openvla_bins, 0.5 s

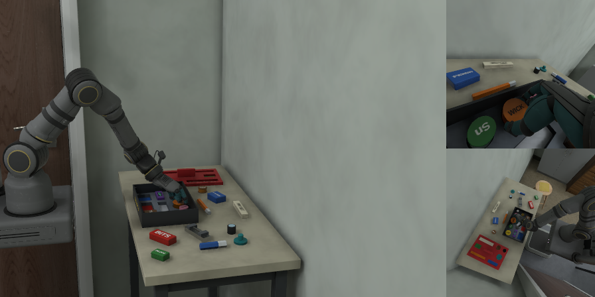R -140 176 1832, 29 79 54, 70 20 -68, 27, tips 13 12 105, 13 66 105, 5 38 53. Base. Camera 703, 1 -96 -28

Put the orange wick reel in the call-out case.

128 125 127 128 128 128 102 128 117 129 129 138 129 128 128 128 128 128 128
